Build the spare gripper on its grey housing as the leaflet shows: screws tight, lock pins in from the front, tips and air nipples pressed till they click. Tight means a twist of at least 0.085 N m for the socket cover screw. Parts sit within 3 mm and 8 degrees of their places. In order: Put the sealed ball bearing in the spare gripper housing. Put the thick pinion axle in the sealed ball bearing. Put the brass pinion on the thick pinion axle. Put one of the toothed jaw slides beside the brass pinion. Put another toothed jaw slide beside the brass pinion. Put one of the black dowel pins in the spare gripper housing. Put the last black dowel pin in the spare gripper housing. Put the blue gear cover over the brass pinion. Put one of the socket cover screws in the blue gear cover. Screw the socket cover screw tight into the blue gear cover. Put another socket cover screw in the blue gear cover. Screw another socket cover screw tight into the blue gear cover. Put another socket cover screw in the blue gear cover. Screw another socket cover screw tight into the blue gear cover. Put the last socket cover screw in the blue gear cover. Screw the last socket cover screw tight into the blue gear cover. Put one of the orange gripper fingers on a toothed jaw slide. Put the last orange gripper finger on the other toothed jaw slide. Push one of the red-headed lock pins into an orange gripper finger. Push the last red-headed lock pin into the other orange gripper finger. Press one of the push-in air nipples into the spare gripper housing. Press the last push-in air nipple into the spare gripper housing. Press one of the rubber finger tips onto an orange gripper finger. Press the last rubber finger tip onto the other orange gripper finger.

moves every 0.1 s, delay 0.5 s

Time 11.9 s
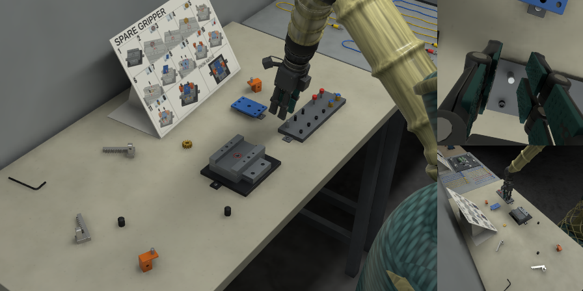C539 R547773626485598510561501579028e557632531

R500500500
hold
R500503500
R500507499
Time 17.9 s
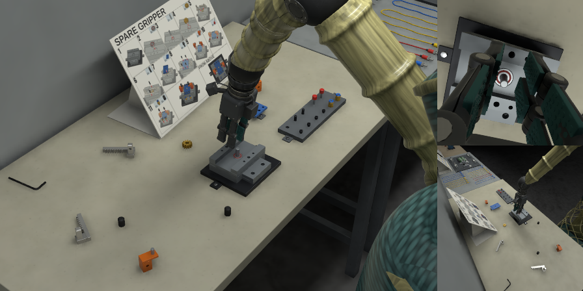C539 R510766589485598512559499580034e543625501

R474515517502494505500
R486513510502497503500
R494509503
R498505499
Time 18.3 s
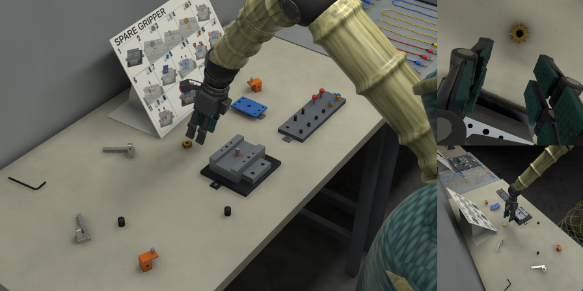C539 R492772601476596512546500589046e543633515

hold
hold
hold
hold
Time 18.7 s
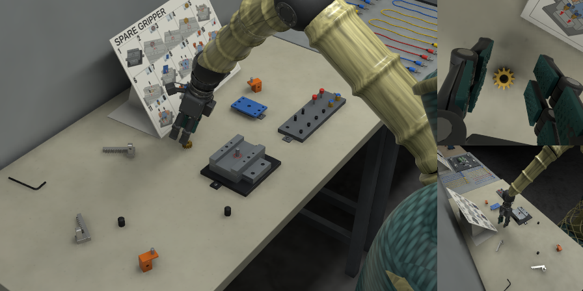C539 R480779608468594512536500593046e543642526

R500500500
hold
R500503500500499500500
R500506499
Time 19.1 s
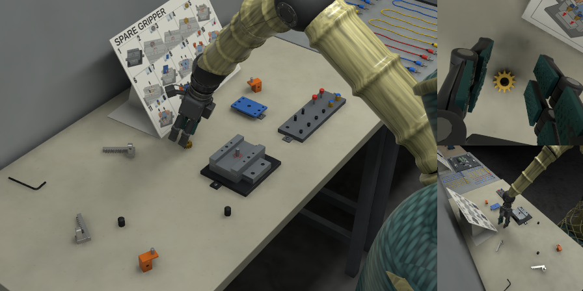C539 R480780608468594512536500593046e543643527

R500509499
R500510500
R500507500
R500503500
hold
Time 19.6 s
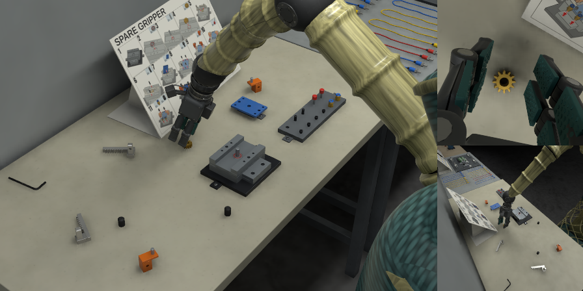C539 R480781608468594512536500593045e543643527

R499500499500500500460
R499500499500500500460
R500500500500500500460
hold
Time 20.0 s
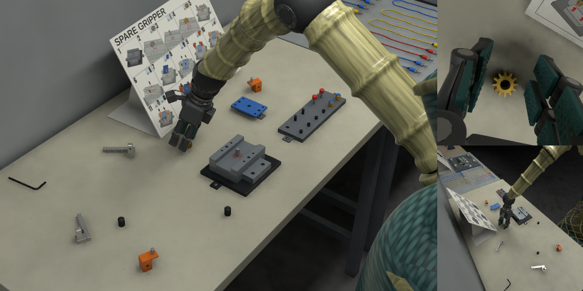C539 R480784608468594512536500593046e543645529

hold
hold
hold
hold
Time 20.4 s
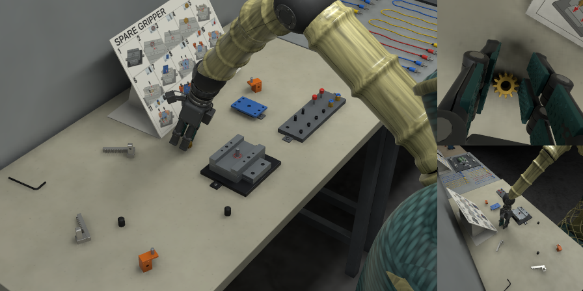C539 R480785608468594512536500593026e543646529

R500495499
R501489499
R504482497
R510477493e506482488
R524475483e515471485
R538476474499501500500
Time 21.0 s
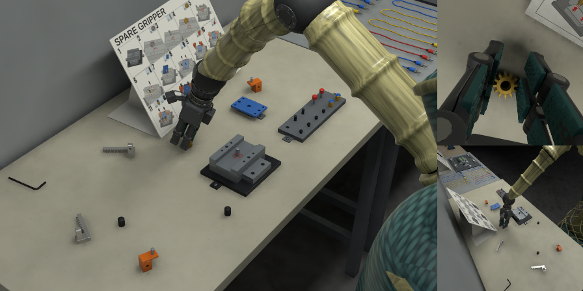C539 R480785608468594512536500593026e543646530

R546476470499502500500
R547477469
R543480470499501499500e531466483
R539485473e526473484
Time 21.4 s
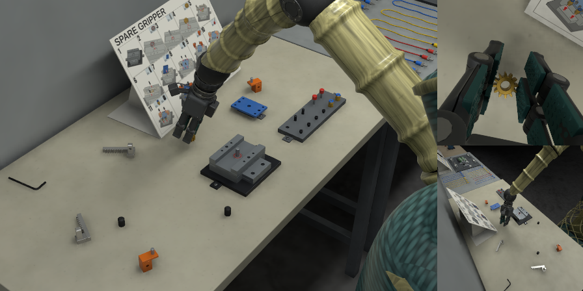C539 R483777606467594512536500593026e545640526

R527496481
R515506490
R506509497
R501506500
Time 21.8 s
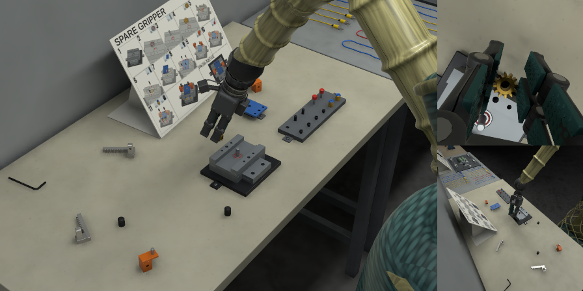C539 R503767593467594513538501593026e560622521

R500502499
hold
hold
hold
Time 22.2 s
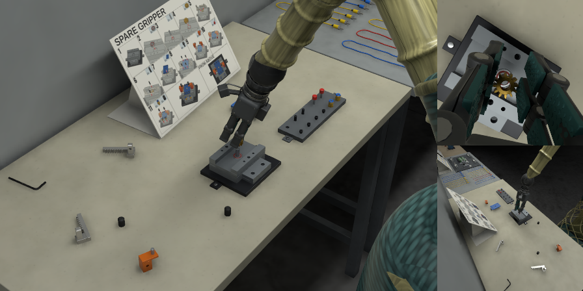C539 R513766586468594512538501592026e570615519

R500504500
R500507500
R500507500
R500506500
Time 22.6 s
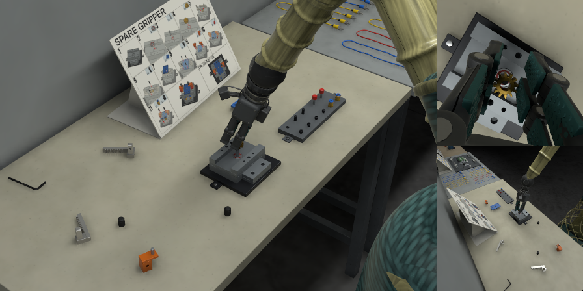C539 R513767586468594512538501592026e570616520

R500507499501500500500
R500509499
R500511499
R500511500
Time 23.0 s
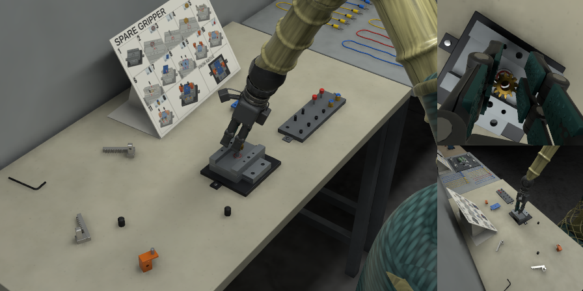C539 R513769586468594512538501592026e570617521

R500506500
hold
hold
hold
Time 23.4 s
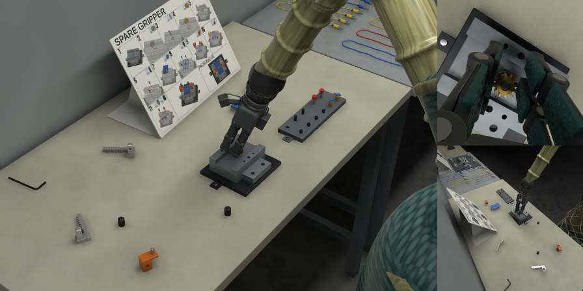C539 R513772586468594513538500592026e570618524

R500500500500500500510
R500500500500500500508
hold
hold
hold
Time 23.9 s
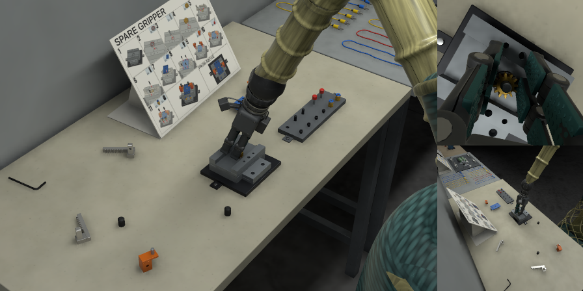C539 R513775586468594513538500592026e570620527

hold
R500495499
R499489499500501500503
R496482500499502500503
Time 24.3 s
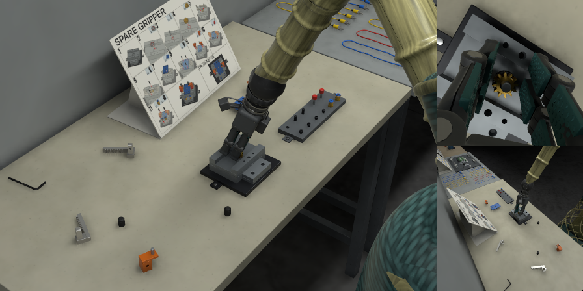C539 R513775586468594513538500592034e570620527

R490479502498505499503
R473487507496513497500e458507467
R455497510495521496500e445521471
R447504512494525495500e438532472
R446505512493526495500
R446505512493527496500
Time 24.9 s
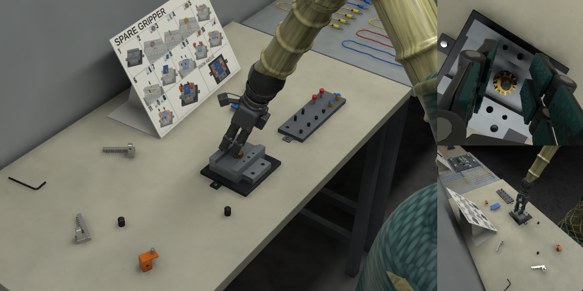C539 R513770586468594513539501592037e569617523

R445505511494527496500
R445505512494527496500e462549495
R446505513493527496500e472549508
R447505513493527496500e477551515
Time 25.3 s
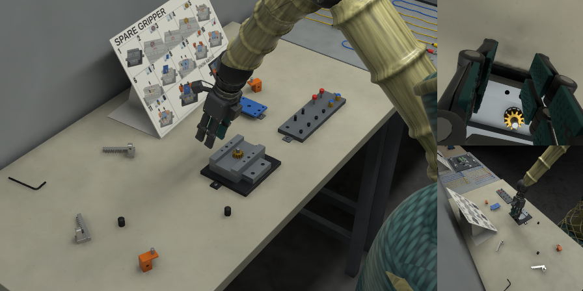C539 R499767590475596513560504580037e548625509

R450506510494525496500e488544527
R457506509495521497500e500535536
R471507508497515499500e503526532
R485508506499509500500e504516522
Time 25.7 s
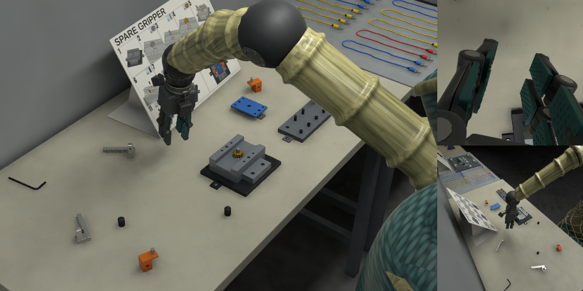C539 R472769595490599509589505545037e525647501

R494505503
R498503501500501501500
hold
hold
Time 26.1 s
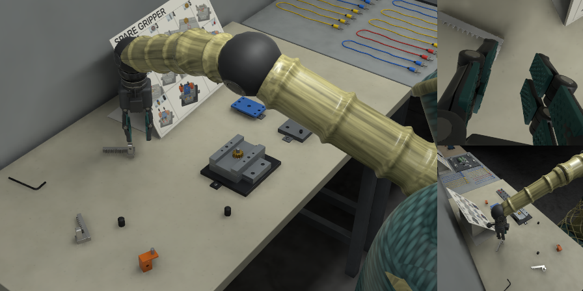C539 R449772599500600501600500509037e518668511

hold
hold
hold
R501508500
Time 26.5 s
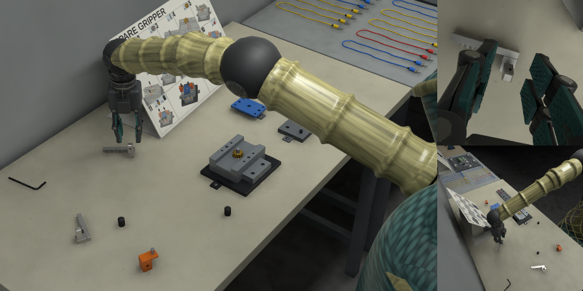C539 R445774601500600500600500500037e519673517

R501515500
R500518500
R500516500
R501510499
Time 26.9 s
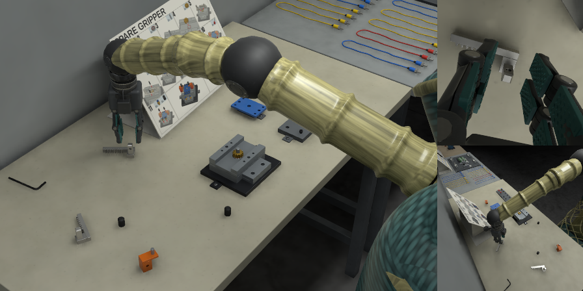C539 R445775601500600500600500500037e519673517

hold
hold
R500499500500500500463
hold
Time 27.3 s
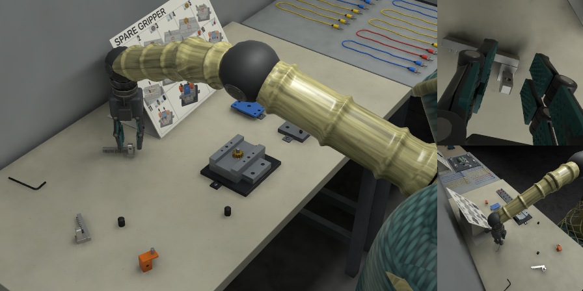C539 R445781601500600500600500500037e518675518

R500500500
hold
hold
hold
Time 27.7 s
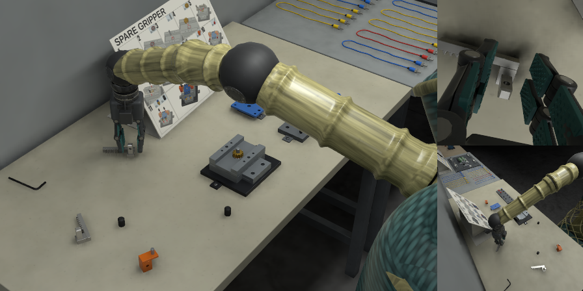C539 R446783601500600500600500500037e518676518

R500495500
R501490500
R505485499500498500500
R512483499500495500500
R528483499500490500500
R544486498500485500500
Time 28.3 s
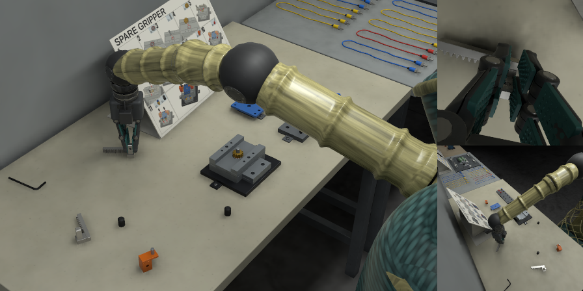C539 R446783601500600500600500500011e518677518

R553487497499482500500
R555487497499481500500e524458499
R556487498500481499500e526460501
R556487497500481499500e530461504
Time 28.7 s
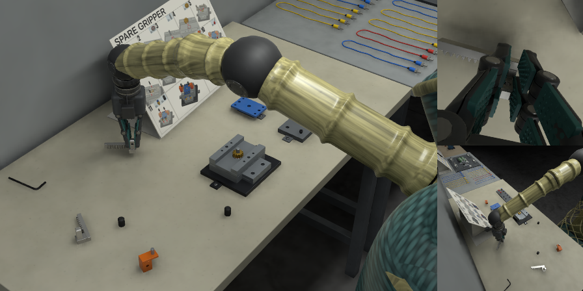C539 R448777601500600500600500504011e520671517

R556487497500480499500
R556487497499480500500
R556487498499481500500
R555488498500481499500
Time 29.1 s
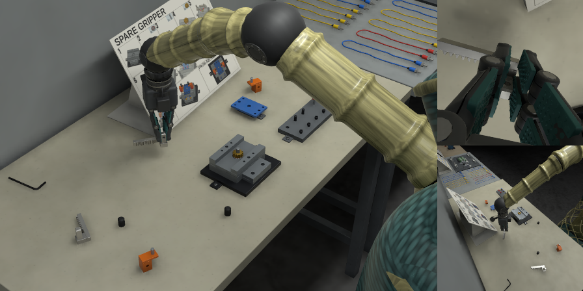C539 R470772600499600500596501529011e529652516

R549490497500483499500
R540492498499486499500
R528497499499490499500
R516502500500494499500
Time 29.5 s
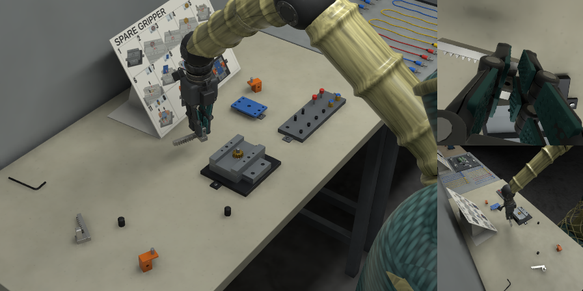C539 R494767599499600500583501556011e544635519

R507504500
R502503500
R501502500500500500500
hold
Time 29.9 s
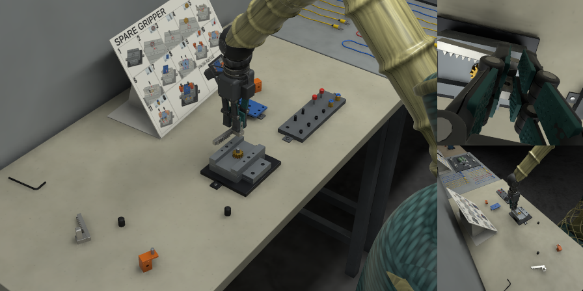C539 R516763598499600500565501576011e561623523

R500499499
hold
hold
hold
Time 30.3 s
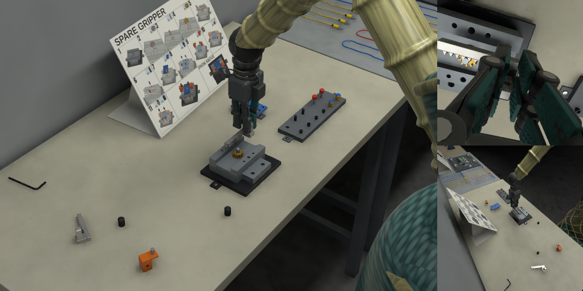C539 R520765598500600500561500579011e563623524

R501506500497500502500
R502512500495500504500
R502512501496500503500
R501508501498500502500
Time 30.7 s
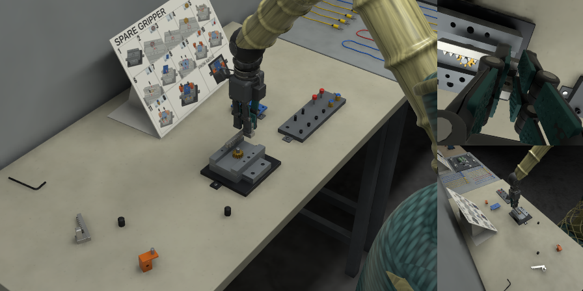C539 R521765598500600500561500579011e563623525

R499504499
R499502499
R499501500501500499500
R499501500502500498500
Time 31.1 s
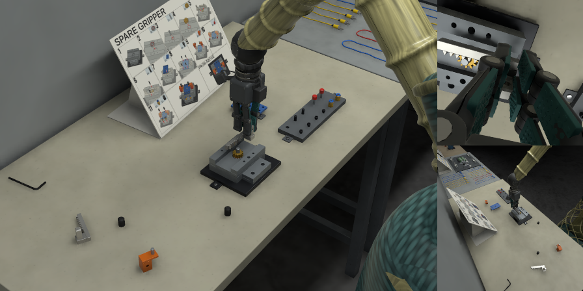C539 R521766598498600497561503579011e566624529

R499500499503500498500
R499501498503500498500
R499504498502500498500
R500506499502500498500
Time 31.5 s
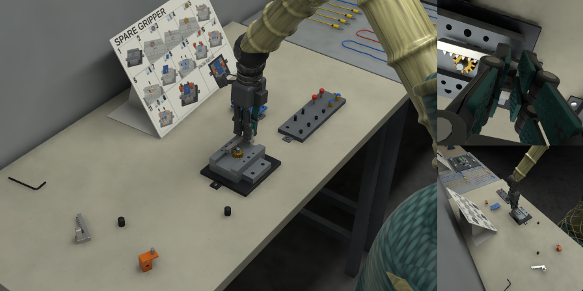C539 R521770599496600494561507579011e567626532

R500504500
hold
hold
R500500500500500500512
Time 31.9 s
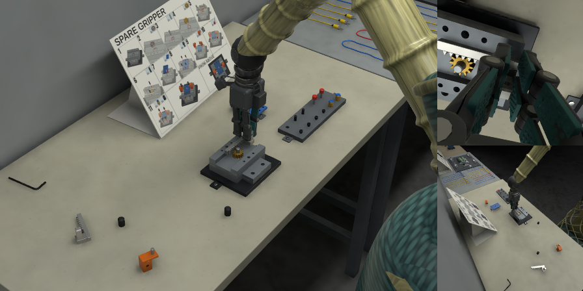C539 R521771598499600498561502579011e563626529

hold
hold
hold
hold
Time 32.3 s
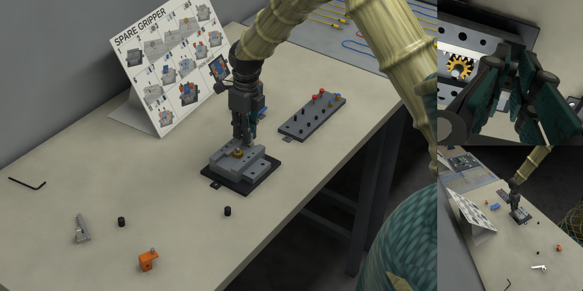C539 R521773598500600500561500579011e561627528

hold
R500495499
R500489499e501495494
R500482499e503491491
R496478497500499500512e503489489
R482482486500495500500e497491485
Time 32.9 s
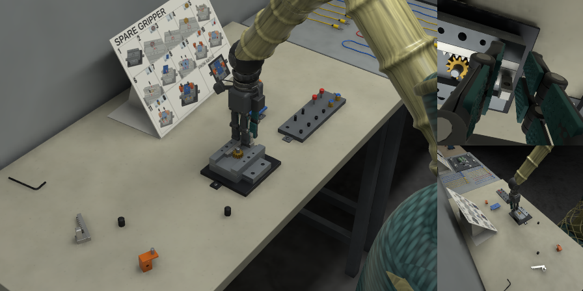C539 R521773598500600500561500579023e561627528

R466490473500490500500e489496482
R457498466500487500500e483500481
R454502465500486500500e480503482
R454504464499486500500e480506484
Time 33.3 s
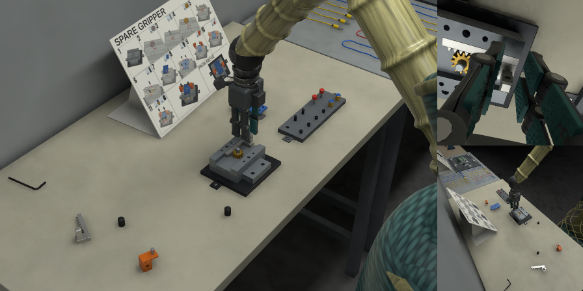C539 R521769598500600500561500579023e562625526

R454504464499486500500
R453504464500485500500
R453504464500486501500
R453504463499486501500
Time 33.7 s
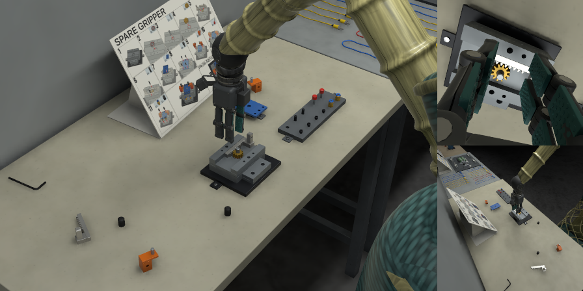C539 R508764588500600500550500587035e558622518

R454504464499486501500
R454504465500486501500
R454504464500486500500e478513483
R454504464500486500500
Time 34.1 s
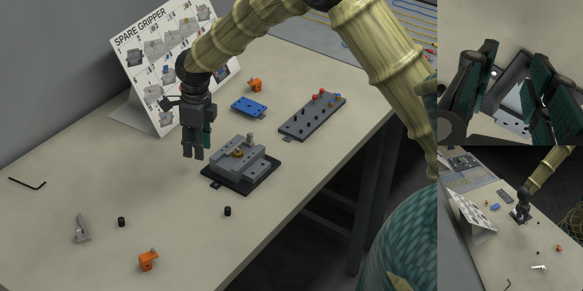C539 R488765572501600500530500595035e548625510

R454505464500486501500e485515497
R454505464500486501500e489517506
R455504465499486501500e488519507
R454503465499486501500e486521505
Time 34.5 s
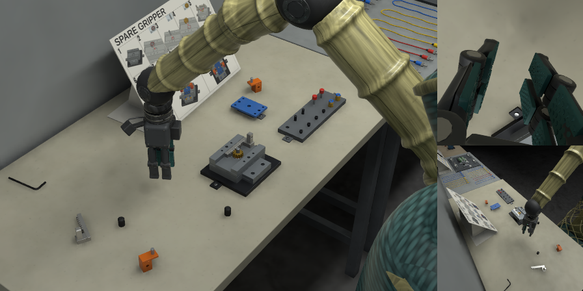C539 R467767556500600500508500600035e540630504

R455504464500486501500e484524505
R459505467500488501500e485525507
R465505473500490501500e487524506
R476506482500492501500
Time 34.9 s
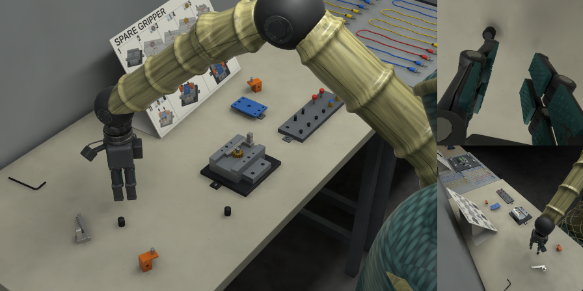C539 R449769542501600500489500599035e532637501

R487508489
R494507495499498500500
R498504499
R500502501500500501500
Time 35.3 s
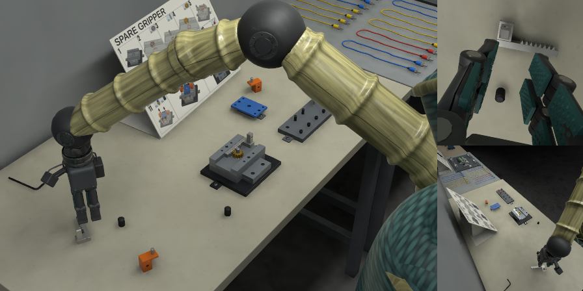C539 R429771526501600500468500595035e525648503

hold
hold
hold
R500508500e500506508
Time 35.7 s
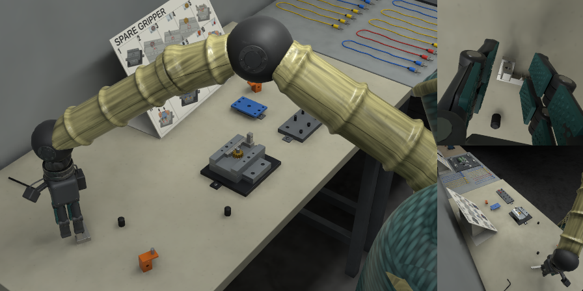C539 R420774518501600500460500592035e521654503

R501515500e499511514
R501519500e498512510
R500517500e496510504
R500510499
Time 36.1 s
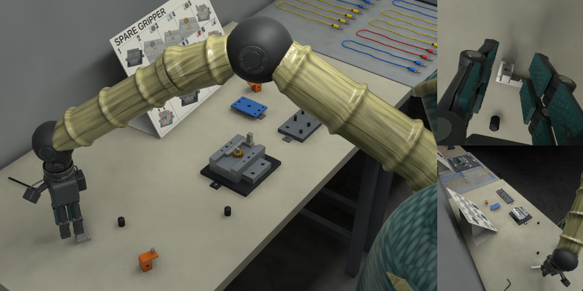C539 R420774518500600500459500591035e521654503

hold
hold
R500499500500500500464
hold
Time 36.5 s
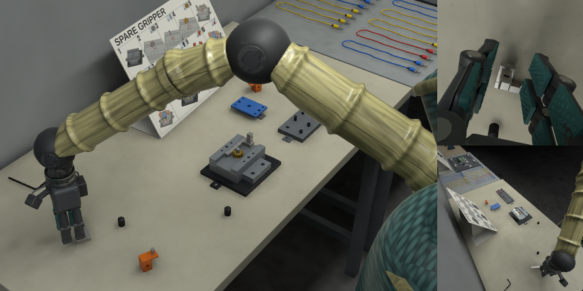C539 R420780519500600500459500591035e521658507

hold
hold
hold
hold
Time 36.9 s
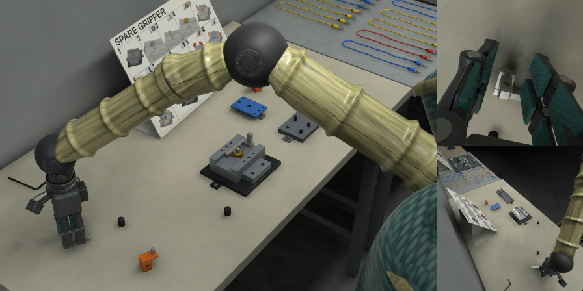C539 R420783519500600500459500591035e520660507

R501495500
R501490500
R504484502500502500500
R510482506500504500500
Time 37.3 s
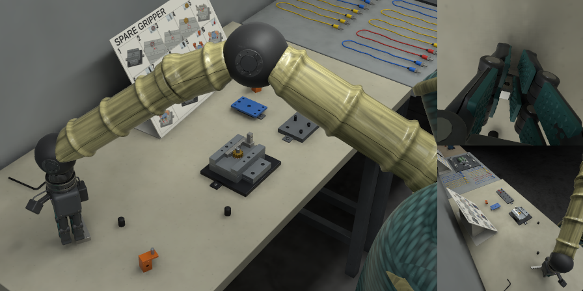C539 R420783519500600500459500591011e520660507

R523484516500508500500
R537488526500513499500
R545490531500516499500
R547490532500517499500
R548491532500517499500
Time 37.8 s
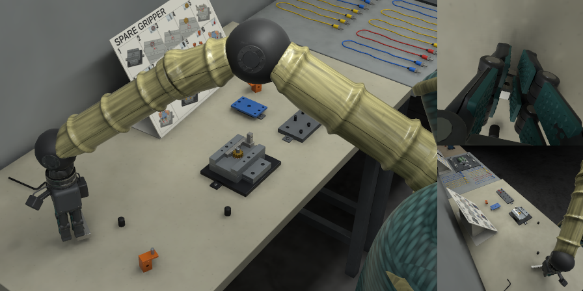C539 R421779519500600500460500592011e521657507

R548491532501517499500
R547491532500517499500
R547491532500517499500
R547491532500517499500
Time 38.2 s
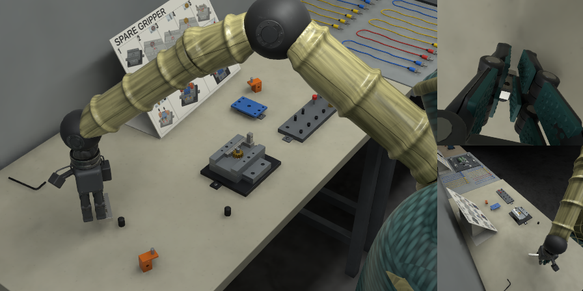C539 R435773529500600500478500597011e530645511

R548491532501518499500
R548491532501518499500
R547491532500517499500
R547491533500517499500
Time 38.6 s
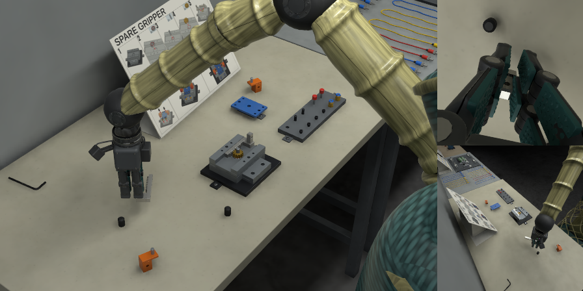C539 R453770542500600500500500600011e543634516

R546491532500517499500
R542492528500515499500
R535494524501513500500
R525500517501509499500
